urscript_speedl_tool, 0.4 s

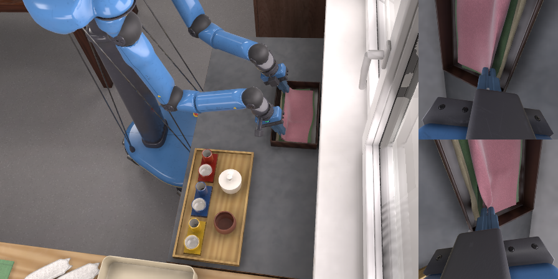R 68 1433 907, 43 90 -7, 89 -44 -14, 2. L 101 1432 1104, 43 90 -8, -89 44 15, 2. Base. Camera 1479, -12 84 52, 99 14 0

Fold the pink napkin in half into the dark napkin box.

speedl(in_tool([0.001, -0.016, 0.009, 0.07, 0.01, 0.03]), a=5) # right
rq_move(245) # right
speedl(in_tool([-0.002, 0.015, 0.009, -0.08, 0.00, 0.00]), a=5) # left
rq_move(245) # left
set_base([0.000, 0.000, 0.000])
